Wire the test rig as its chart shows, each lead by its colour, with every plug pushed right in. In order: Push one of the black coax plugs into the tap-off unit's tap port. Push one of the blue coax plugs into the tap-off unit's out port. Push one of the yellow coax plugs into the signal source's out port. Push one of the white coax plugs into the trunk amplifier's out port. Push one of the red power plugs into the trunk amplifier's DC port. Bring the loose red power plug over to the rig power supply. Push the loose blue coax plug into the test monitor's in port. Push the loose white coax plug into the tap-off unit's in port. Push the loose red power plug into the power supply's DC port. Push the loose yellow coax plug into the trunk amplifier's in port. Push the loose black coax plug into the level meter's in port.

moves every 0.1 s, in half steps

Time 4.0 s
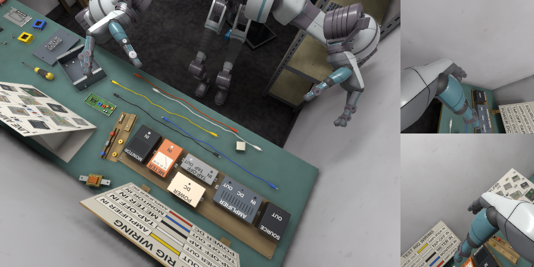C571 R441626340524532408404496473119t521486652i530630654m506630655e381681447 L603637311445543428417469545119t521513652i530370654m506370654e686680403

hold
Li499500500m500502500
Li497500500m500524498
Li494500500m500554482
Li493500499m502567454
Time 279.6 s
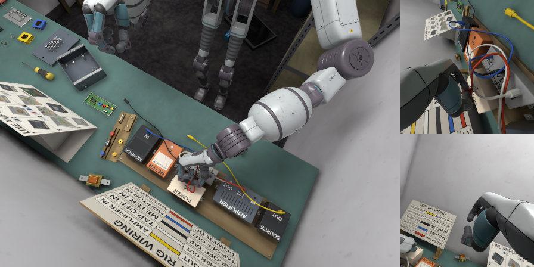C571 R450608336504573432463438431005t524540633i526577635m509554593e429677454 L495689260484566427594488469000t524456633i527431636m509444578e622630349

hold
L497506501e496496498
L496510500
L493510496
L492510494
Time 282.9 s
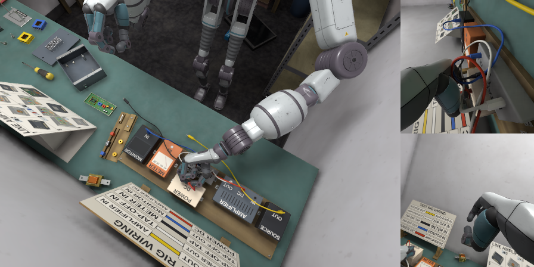C571 R450608336504573432463438431005t524540633i526577635m509554593e429677454 L495695260471546416595506470000t520455633i527431637m509444578e627640356

hold
L502510501
L502506501
hold
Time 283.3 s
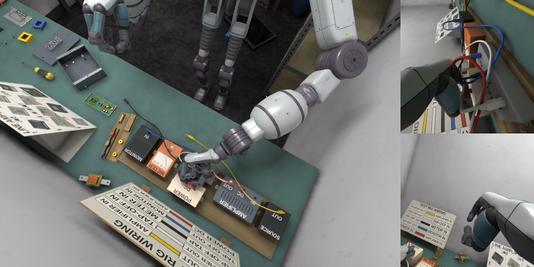C571 R450608336504573432463438431005t524540633i526577635m509554593e429677454 L495695260471547416595505470000t520455633i527431637m509444578e627640356

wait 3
L500506500
Lt506486493i503515491m500501501
L502504501t504494496i501506494m500501506
Lt504502500i500496498m499500509
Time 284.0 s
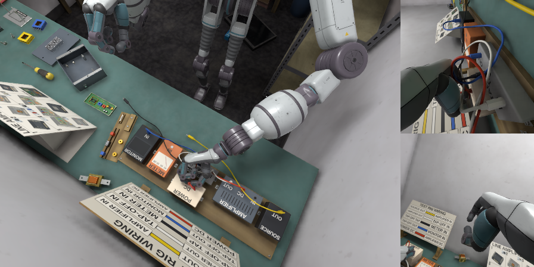C571 R450608336504573432463438431005t524540633i526577635m509554593e429677454 L495695260471547416595505470000t521455633i527430637m509445580e627640356

Lt503505501i499493499m499501512
L500504500t503506501i499493500m500501509
Lt502506500m500501505
Li500499500m500500502
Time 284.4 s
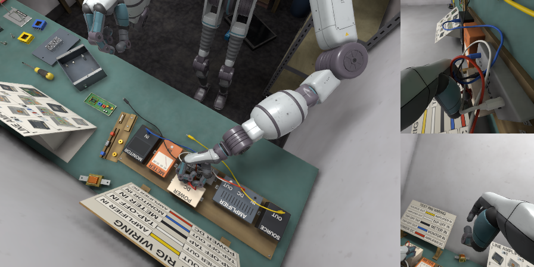C571 R450608336504573432464438431005t524540633i526577635m509554593e429677454 L495695260471547417595505470005t524460633i526423636m509446592e627640356

hold
hold
L502500501t500501501
L502498505t500500501
L505494512
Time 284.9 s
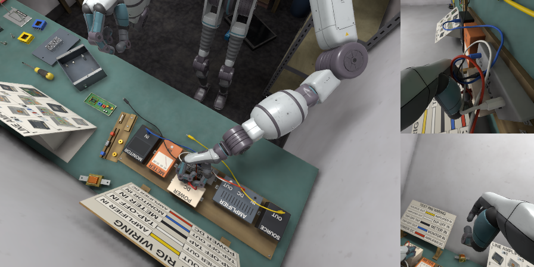C571 R450608336504573432463438431005t524540633i526577635m509554593e429677454 L495695260471547417595505470007t525462633i526423636m508446593e627640357

L508490523t500499500
L512480533t500499500
L516468542t500499500
L519456546502500501500t500499500
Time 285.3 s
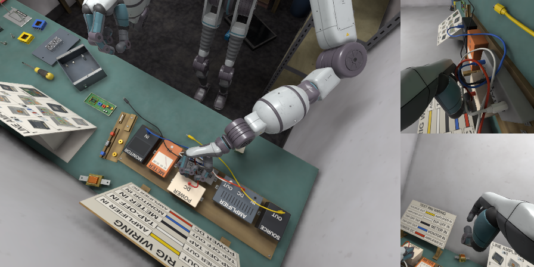C571 R450608336504573432463438431005t524540633i526577635m509554593e429677454 L497691266471547417595505470006t524461634i526423636m508446593e632644362

L519448549505498503500t500499500
L518448551509494505500t500499500
L521458550517490507500
L523468551523488508500
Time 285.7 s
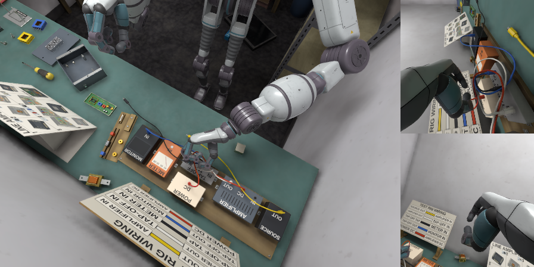C571 R450608336504573432464438431005t524540633i526577635m509554593e429677454 L501681277473552419596510474005t525460634i526423636m508446593e639647368

L524476549529484509500
L526484550531482510500
L527484548533482511500
L527486548532482512500e517524532
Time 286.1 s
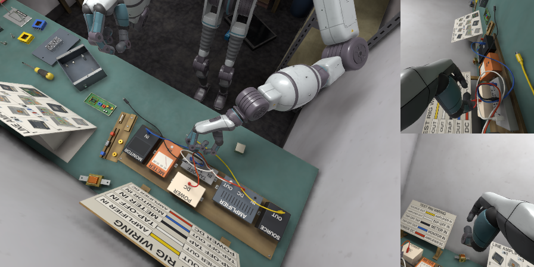C571 R450608336504573432463438431005t524540633i526577635m509554593e429677454 L507677287478566429597520489005t524460634i526423636m508446593e644651375

L523488546533482511500e513524532
L520496543533482511500e508522527
L514496533533482511500
L510512528533482511500
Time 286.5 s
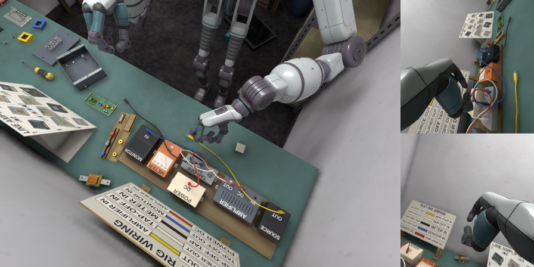C571 R450608336504573432464438431005t524540633i526577635m509554593e429677454 L511676296480580443595529507005t524460634i526423636m508446593e646655380

L505516521533482511500
L503520515533480511500
L501522512533480511500
L500526513533482511500
